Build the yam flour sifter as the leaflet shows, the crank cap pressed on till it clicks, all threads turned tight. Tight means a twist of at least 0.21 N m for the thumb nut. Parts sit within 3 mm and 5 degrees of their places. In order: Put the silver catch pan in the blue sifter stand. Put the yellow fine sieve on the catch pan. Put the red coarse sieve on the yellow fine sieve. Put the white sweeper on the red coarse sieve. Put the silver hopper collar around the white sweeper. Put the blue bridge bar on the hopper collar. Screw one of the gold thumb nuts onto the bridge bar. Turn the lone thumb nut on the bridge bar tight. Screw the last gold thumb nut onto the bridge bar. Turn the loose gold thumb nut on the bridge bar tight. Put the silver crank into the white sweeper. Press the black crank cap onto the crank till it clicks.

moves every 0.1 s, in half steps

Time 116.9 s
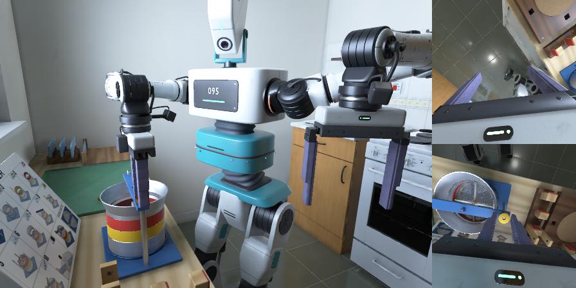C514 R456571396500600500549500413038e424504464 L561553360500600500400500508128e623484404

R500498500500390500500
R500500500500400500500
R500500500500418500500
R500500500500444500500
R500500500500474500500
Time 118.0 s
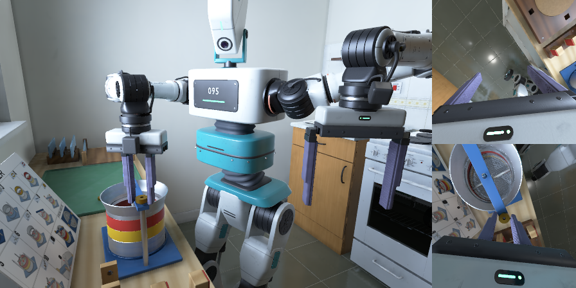C514 R457570396501600500599499490028e424505464 L561553360500600500400500508128e623484404

hold
hold
R500500500500506500500
R498500501500528500500
R498500501500556500500
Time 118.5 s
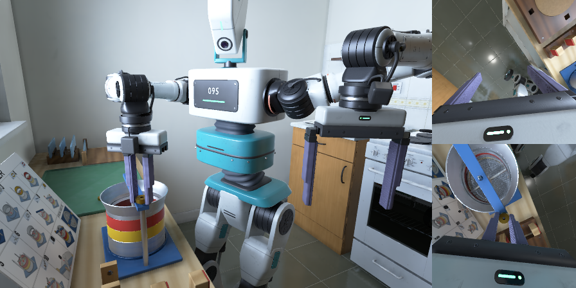C514 R457570396501600500597499475027e424505464 L561553360500600500400500508128e623484404

R500500500501582502500e501490502
R500500500501602502500
R500500500500608500500
R500500500500610500500
R500500500500610500500
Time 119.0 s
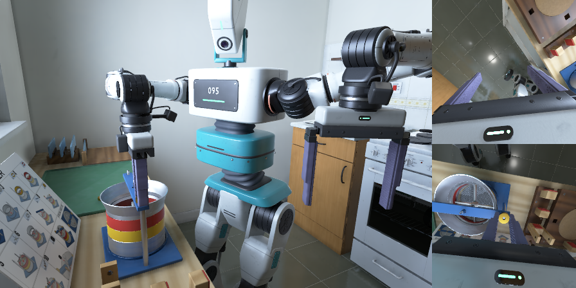C514 R457570396500600500535500406027e424503464 L561553360500600500400500508128e623483404

R500500500500610500500
R500500500500610500500
R500500500500610500500
R500500500500610500500
R500500500500610500500
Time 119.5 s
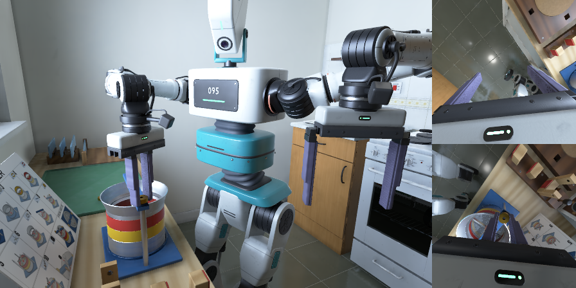C514 R457571396500600500437500422027e424502464 L561553360500600500400500508128e623483404

R500500500500610500500
R499500498500610500500e505486497
R499500498502610499500
R499500498500610500500
R499500498501610502500
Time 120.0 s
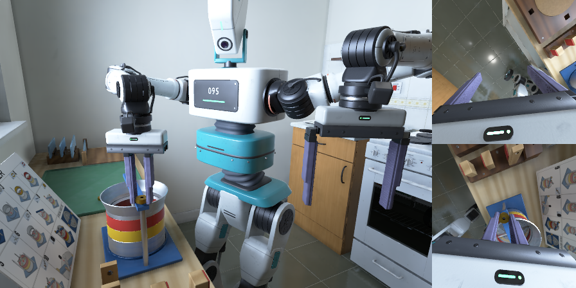C514 R457571396501600500401500515027e425499464 L561553360500600500400500508128e623484404

R499500498500610500500
R499500498500610500500
R499500498500610500500
R499500498501610502500
R499500498501610502500
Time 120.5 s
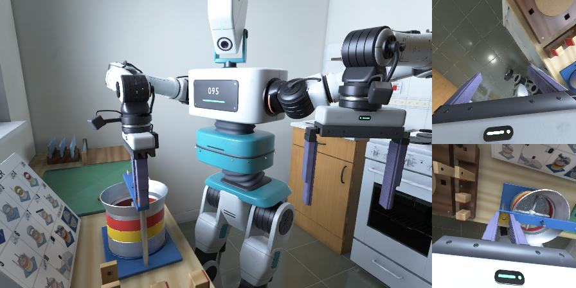C514 R457571396501600500462500593027e426497464 L561553360500600500400500508128e623484404

R499500498501610502500
R499500498500612500500
R499500498500612500500
R497500499501606502500
R497500499501592502500
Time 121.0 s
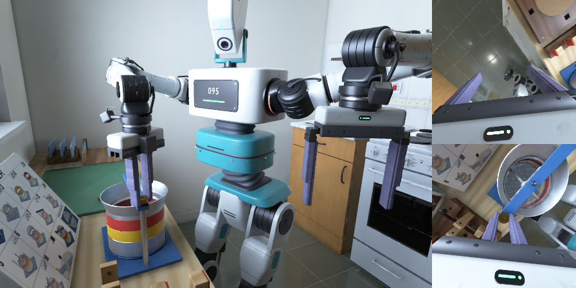C514 R457571396500600500558499581027e426494464 L561553360500600500400500508128e623484404

R497500499500572500500
R497500499500540500500
hold
hold
R497500499500500500511
hold
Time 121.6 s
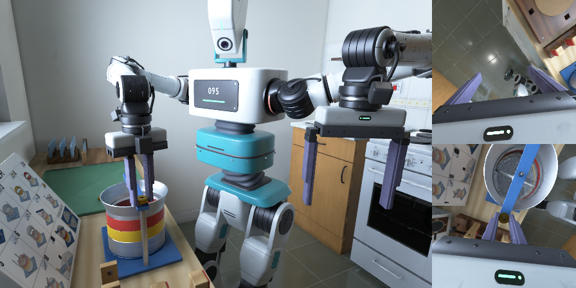C514 R457571396501600500577499563027e427493464 L561553360500600500400500508128e623484404

hold
hold
hold
hold
R501500502500496500500
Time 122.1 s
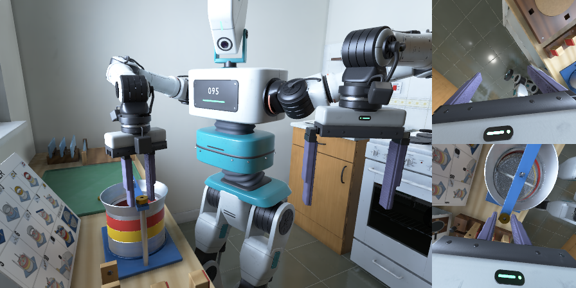C514 R456571396501600500577499564038e427493464 L561553360500600500400500508128e623484404

R500500500500472500500
R502500499500442500500
R502500499500416500500
R500500500500398500500
R498500501500392500500
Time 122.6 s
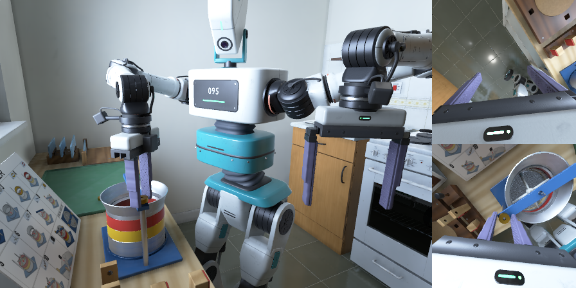C514 R456571396500600500528499596038e426495464 L561553360500600500400500508128e623484404

R500500500500390500500
R500500500498390501500
R500500500500390500500
R500500500500390500500
R502500499499390498500
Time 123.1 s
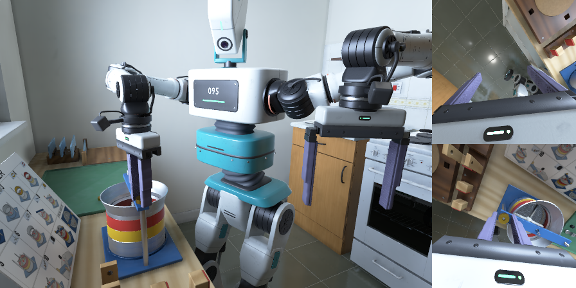C514 R457571396500600500424500565038e426498464 L561553360500600500400500508128e623484404

R500500500499390498500
R498502501500390500500
R500500500500390500500
R502500499500390500500
R500500500500390500500
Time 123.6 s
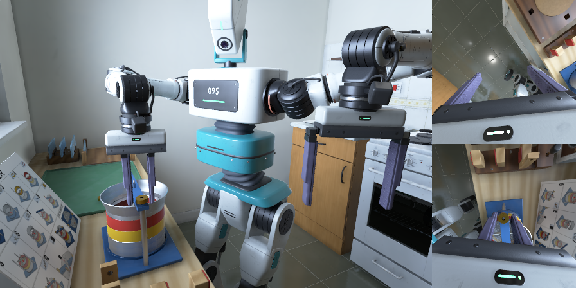C514 R456571396500600500405500468038e425501464 L561553360500600500400500508128e623484404

R500500500500390500500
R500500500499390498500
R500500500500390500500
R500500500500392500500
R502500499500390500500
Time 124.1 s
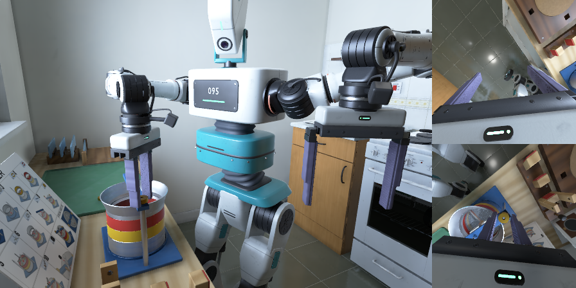C514 R456571396500600500469500405038e425503464 L561553360500600500400500508128e623484404

R500500500500390500500
R500500500500390500500
R500500500500390500500
R500500500500390500500
R500500500500390500500
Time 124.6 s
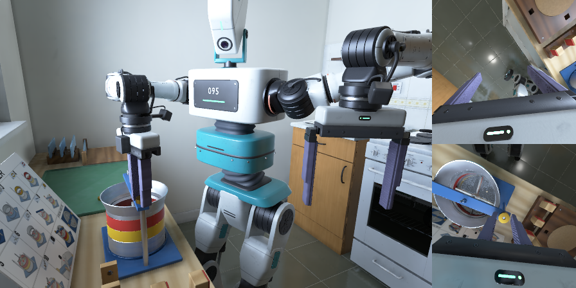C514 R456571396500600500574500433038e424504464 L561553360500600500400500508128e623484404

R500500500500394500500
R500500500500408500500
R500500500500428500500
R500500500500460500500
R498500501500486500500
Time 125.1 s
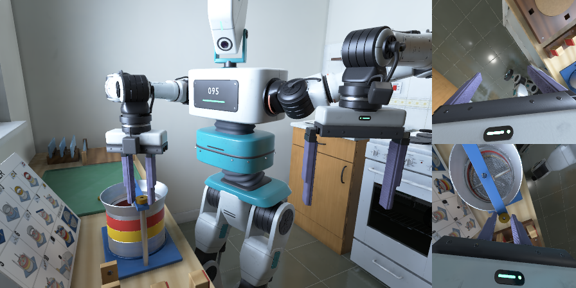C514 R456571396500600500600500490038e424505464 L561553360500600500400500508128e623484404

hold
R500500500
R502500499500500500485
hold
hold
hold
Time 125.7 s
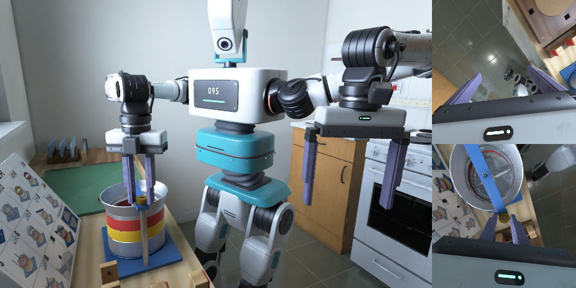C514 R457571396501600500600499491027e424505464 L561553360500600500400500508128e623484404

hold
hold
R498500501501506502500
R498500501501530502500
R498500501500556500500
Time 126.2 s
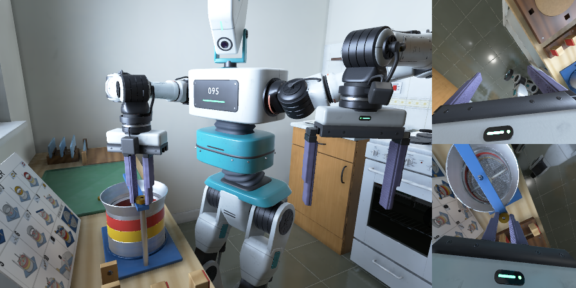C514 R457571396500600500598500481027e424505464 L561553360500600500400500508128e623484404

R498500501500582500500
R498500501500600500500
R498500501500608500500e502486499
R498500501500610500500
R500500500500610500500
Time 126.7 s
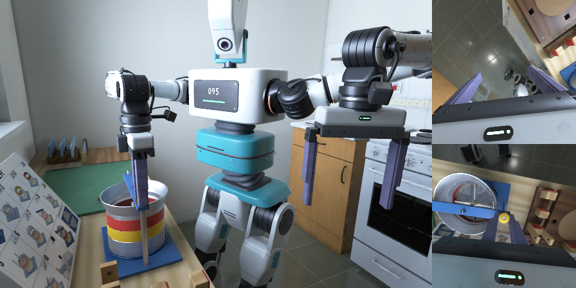C514 R456571396500600500536500407027e424503464 L561553360500600500400500508128e623484404

R500500500500610500500
R500500500500610500500
R500500500502610499500
R500500500502610499500
R500500500500610500500
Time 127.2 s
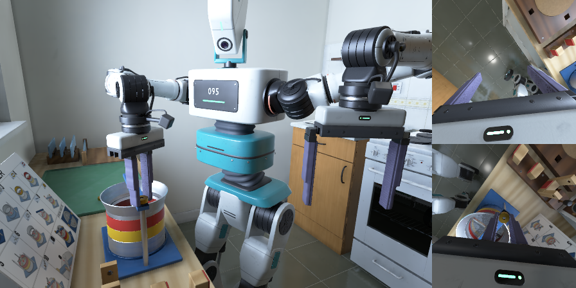C514 R456571396501600500438500421027e424501464 L561553360500600500400500508128e623484404

R499500498501610502500
R499500498501610502500
R499500498500610500500
R499500498498610501500
R499500498498610501500
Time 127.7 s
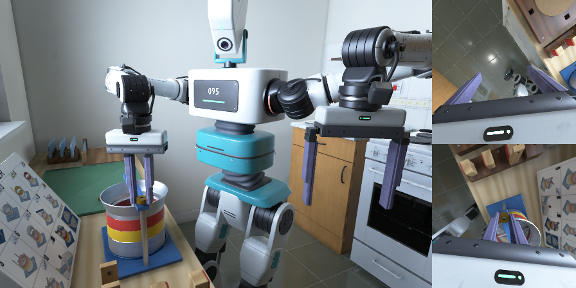C514 R457571396501600500401500513027e425500464 L561553360500600500400500508128e623484404

R499500498500610500500
R499500498500612500500
R499500498501612502500
R497500499501610502500
R497500499501610502500
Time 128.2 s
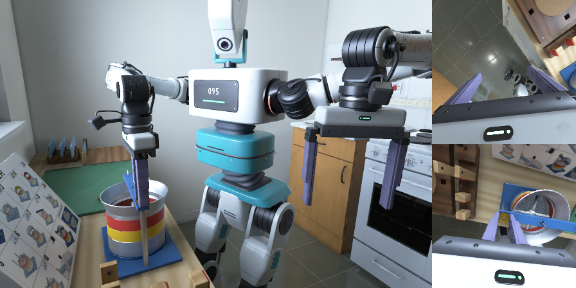C514 R457571396501600500461500592027e425497464 L561553360500600500400500508128e623484404

R497500499501610502500
R497500499501610502500
R497500499501610502500
R497500499501606502500
R497500499501592502500
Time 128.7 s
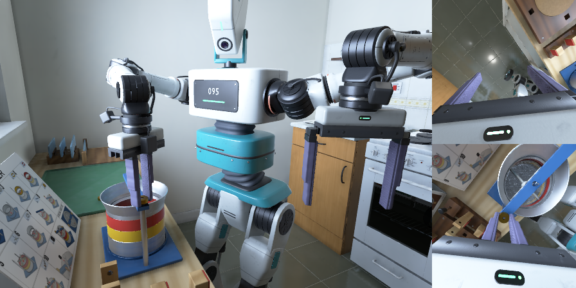C514 R457571396501600500557500582027e426495464 L561553360500600500400500508128e623484404

R497500499500572500500e504484500
R497500499500540500500
R497500499500514500500
hold
hold
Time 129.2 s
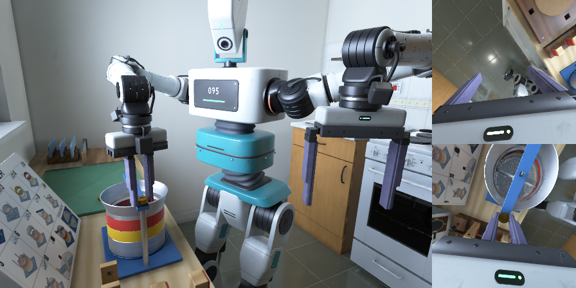C514 R457571396501600500577499564027e427492464 L561553360500600500400500508128e623483404

R497500499501500502511
hold
R497500499500498500500
hold
hold
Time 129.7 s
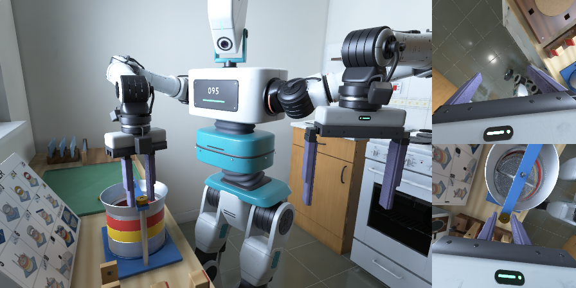C514 R456571396500600500576500564038e427492464 L561553360500600500400500508128e623483404

R501500502
R501500502500494500500
R500500500500468500500
R500500500500438500500
R500500500500414500500
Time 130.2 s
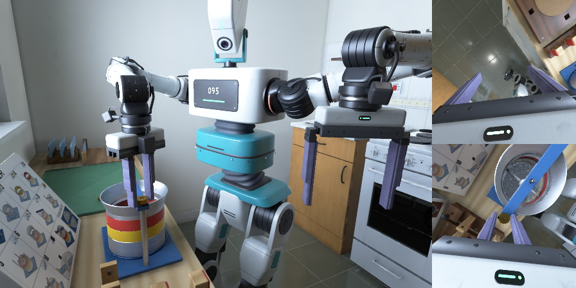C514 R456571396500600500559500581038e427493464 L561553360500600500400500508128e623483404

R500500500500398500500
R500500500500392500500
R500500500500390500500
R500500500500390500500
R500500500500390500500
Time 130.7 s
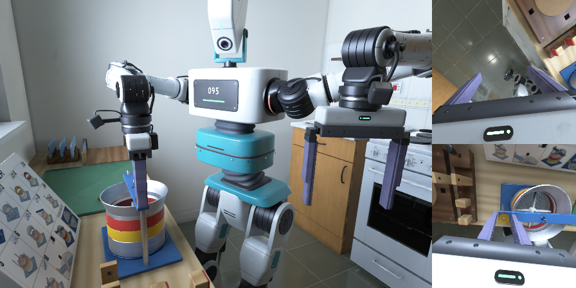C514 R456571396500600501454500589038e426497464 L561553360500600500400500508128e623483404

R500500500499390498500
R500500500499390498500
R500500500500390500500
R500502500498390501500
R502500499500390500500
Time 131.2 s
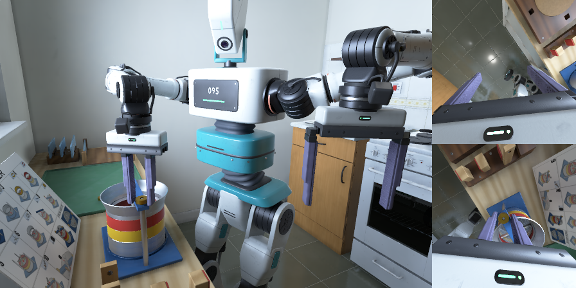C514 R456571396500600500400500505038e425500464 L561553360500600500400500508128e623483404

R500500500500390500500
R500500500500390500500
R500500500500392500500
R500500500499392498500
R500500500500390500500
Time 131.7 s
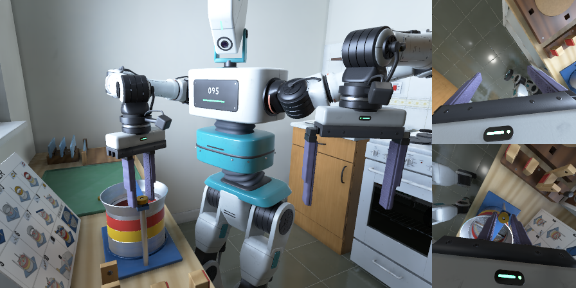C514 R456571396500600500444500417038e424502464 L561553360500600500400500508128e623483404

R500500500500390500500
R502500499500390500500
R500500500500390500500
R500500500500392500500
R500500500500404500500
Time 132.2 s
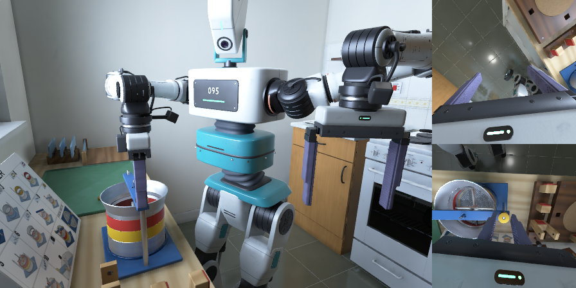C514 R456571396500600500533500406038e424503464 L561553360500600500400500508128e623483404

R500500500500424500500
R500500500500456500500
hold
hold
hold
R500500500500500500494
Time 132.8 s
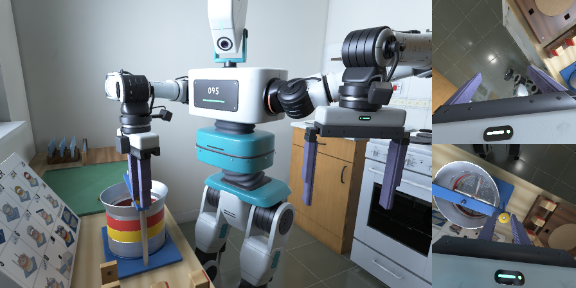C514 R456571396500600500565500424038e424504464 L561553360500600500400500508128e623483404

hold
hold
R500500500500500500494
hold
R500500500500500500494
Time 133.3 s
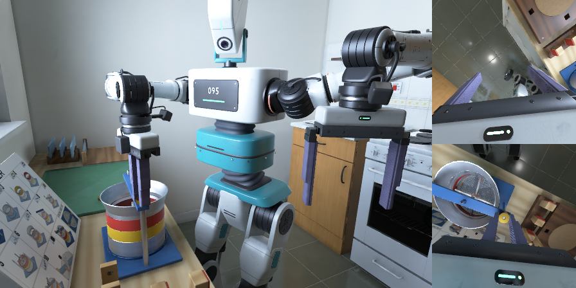C514 R456571396500600500565500424028e424504464 L561553360500600500400500508128e623483404

hold
hold
R500500500500514500500
R500500500500538500500
R500500500500564500500
R500500500502590499500
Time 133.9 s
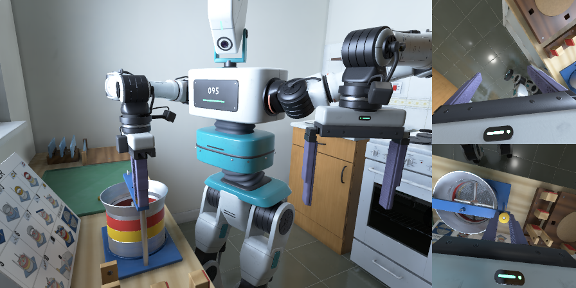C514 R456571396500600500542500409027e424504464 L561553360500600500400500508128e623483404

R500500500502604499500
R500500500501608502500
R502500499501610502500
R502500499500610500500
R502500499500610500500e501488502
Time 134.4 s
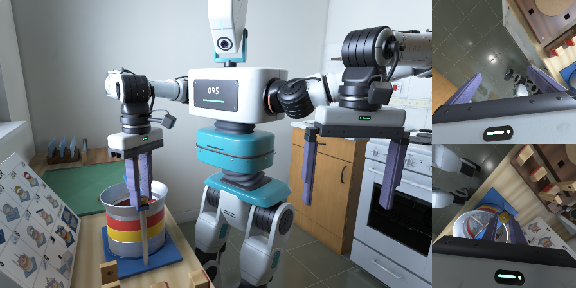C514 R456571396500600500445500416027e424502464 L561553360500600500400500508128e623483404

R501500497500610500500
R501500497500610500500
R501500497500610500500
R501500497500610500500
R500500496500610500500
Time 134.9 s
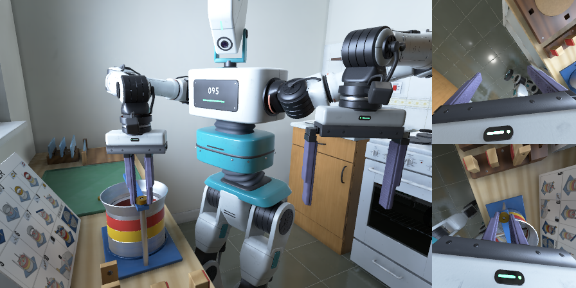C514 R457571396501600501400501504027e425500464 L561553360500600500400500508128e623483404

R500500496498610501500
R498500497498612501500
R498500497500612500500
R498500497501610502500
R498500497501610502500
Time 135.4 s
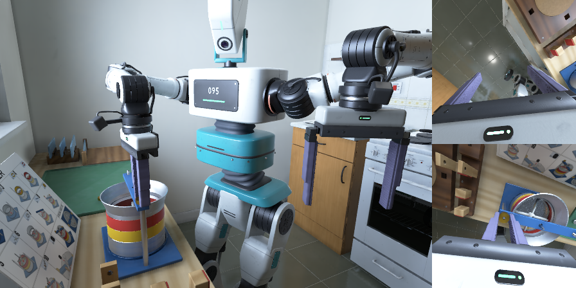C514 R457571396501600501453500588027e425498464 L561553360500600500400500508128e623483404

R498500497501610502500
R496500498501610502500e506482501
R496500498498612501500
R499500498498602501500
R499500498500582500494
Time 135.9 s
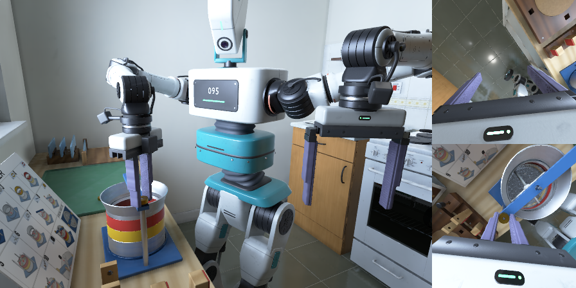C514 R457571396500600500549500587030e426494464 L561553360500600500400500508128e623484404

R499500498500552500500
R499500498500522500494
R499500498500506500504
hold
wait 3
R499500498500500500518
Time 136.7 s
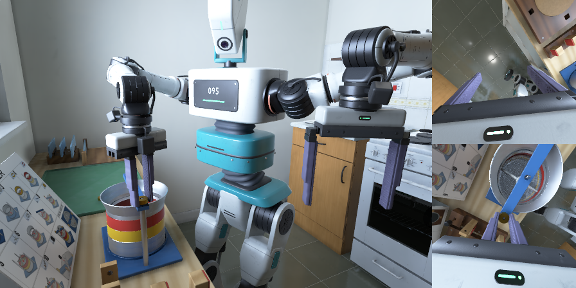C514 R457571396500600500568500573027e427493464 L561553360500600500400500508128e623484404

hold
hold
hold
hold
hold
R501488502
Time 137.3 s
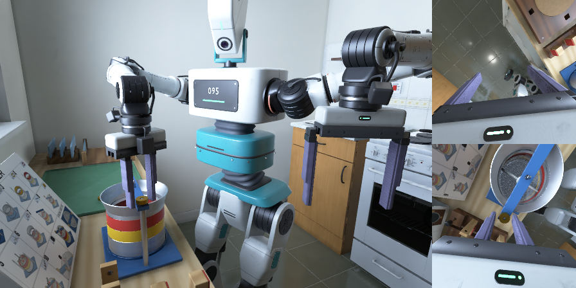C514 R456571396500600500568500573045e427493464 L561553360500600500400500508128e623484404

R500466500
R487454510500490500500
R467456530500472500500
R446468550500452500500
R430486565500438500500
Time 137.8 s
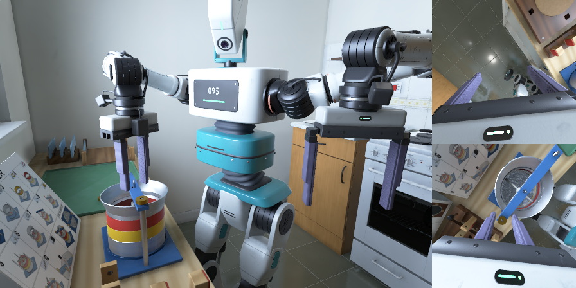C514 R450561402500600500552500585045e421489471 L561553360500600500400500508128e623484404

R420500573500430500500
R420506573502428499500
R425510572503430501500
R430520576501434502500
R430526581501432502500
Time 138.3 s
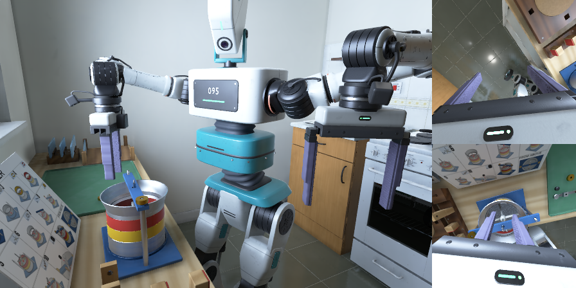C514 R429563422500600499489501599045e404492493 L561553360500600500400500508128e623484404

R431528583503428501500
R433530582502426499500
R436536582502428499500
R439542580501432502500
R443552580501434502500e491522583
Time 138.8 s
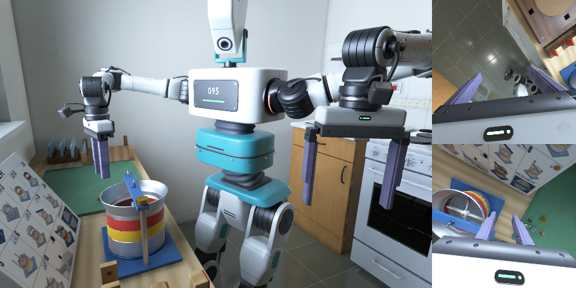C514 R411573444500600500430500571045e396500518 L561553360500600500400500508128e623484404

R447556578500436500500
R450558578502436499500
R451558580503438501500
R453558581501438502500
R454558582500438500500
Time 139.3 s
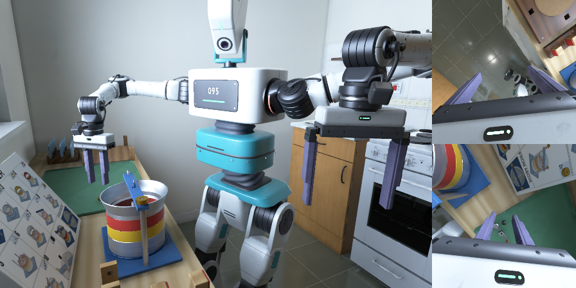C514 R397588466500600500402500519045e397507540 L561553360500600500400500508128e623484404

R457558583500438500500
R457558583500438500500
R460558584500438500500
R465550573500446500500
R475536555501460502500
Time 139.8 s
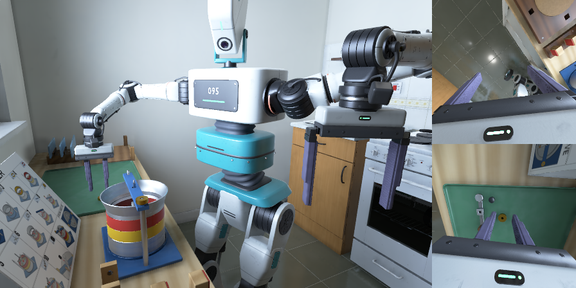C514 R387604488501600499407500464045e403512558 L561553360500600500400500508128e623484404

R485522533501476502500
R493508511500490500500
R498502504
R500500500
hold
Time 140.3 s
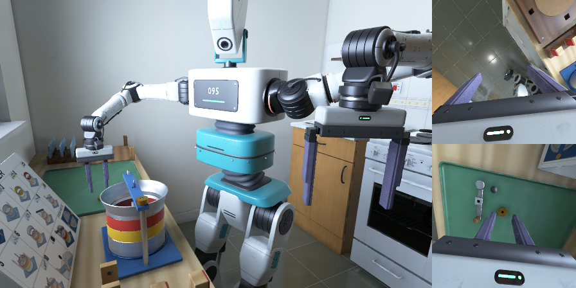C514 R384607492500600500411500454045e404513560 L561553360500600500400500508128e623484404

R504510500
R509528499
R511542498e491504482
R506546499
R501534497
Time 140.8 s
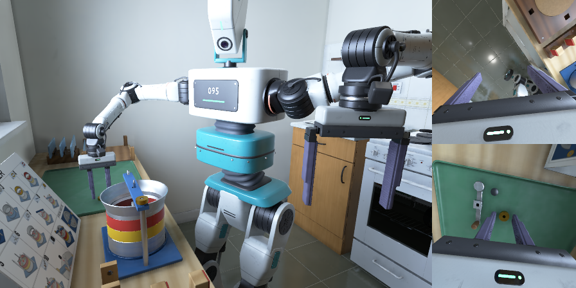C514 R386613492500600500411500454045e403514557 L561553360500600500400500508128e623484404

R500516500
hold
hold
R500500500501498502478
hold
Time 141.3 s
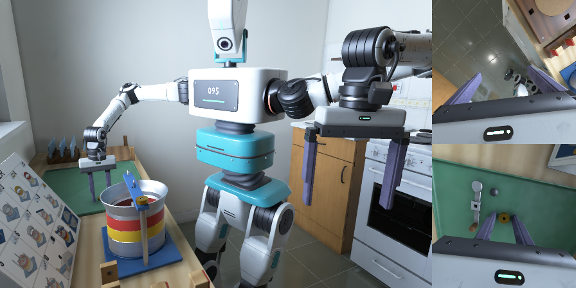C514 R386617492500600500411500454045e402514557 L561553360500600500400500508128e623484404

R500500500500500500500
hold
hold
hold
R503488498500500500493
R506468494500500500504
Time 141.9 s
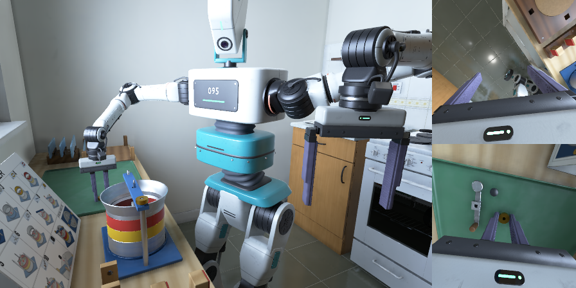C514 R386616492500600500411500454029e403514557 L561553360500600500400500508128e623484404

R510456486500490500500
R518456480500474500500
R528452469500452500500
R542440453502432499500
R550430443502420499500
